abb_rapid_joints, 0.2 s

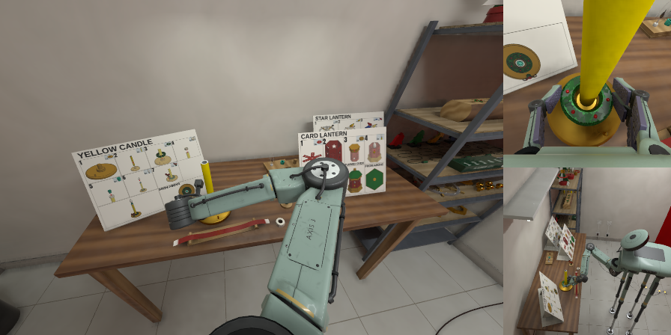R joints 34 101 -99 133 44 -91 -77, 712 159 837, 76 -8 -64, -3 -100 9, 83. Torso joints 598. Base. Camera 243 0 1343, 81 0 -59, 0 -100 0
MoveAbsJ [34.3,101.4,-99.1,133.5,44.1,-91.4,-76.6], vmax, fine, tool0;
g_MoveTo 83.3;
Set_torso [598.2];
Set_base [0.0,0.0,0.0];

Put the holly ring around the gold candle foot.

MoveAbsJ [34.2,101.2,-99.4,133.4,43.7,-91.4,-76.4], vmax, fine, tool0;
g_MoveTo 74.1;
